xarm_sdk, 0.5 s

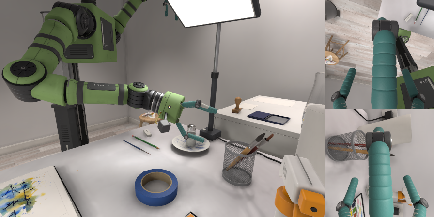R 544 -420 169, 94 -22 -27, 32 23 92, 102. L 455 36 524, 0 0 -100, 0 -100 0, 102. Camera 430 -883 336, -4 96 -27, 100 5 0
right.set_servo_cartesian([544.5, -420.0, 168.6, 106.3, 16.7, 81.5])
right.set_gripper_position(847)
left.set_servo_cartesian([455.1, 35.9, 524.0, 180.0, 0.0, 0.1])
left.set_gripper_position(850)

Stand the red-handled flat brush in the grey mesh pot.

finish()
